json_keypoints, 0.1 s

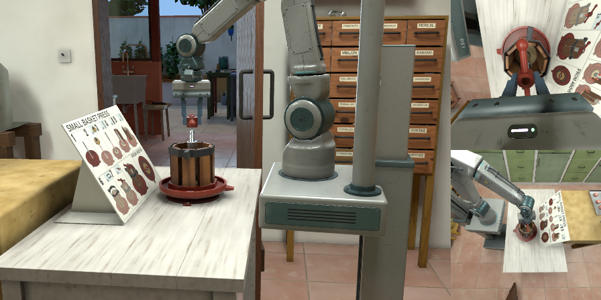R 413 -75 236, 1 -1 -100, 96 27 0, 33. Base. Camera 28 1333 456, 19 -96 -21, -98 -20 0
{"arm": {"points": [412.3, -72.9, 356.2, 387.2, -81.6, 236.2, 438.8, -67.4, 236.3]}, "base": [0.0, 0.0, 0.000]}

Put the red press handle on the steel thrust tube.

{"arm": {"points": [411.7, -71.6, 350.2, 392.1, -78.3, 230.1, 433.2, -67.2, 230.3]}}
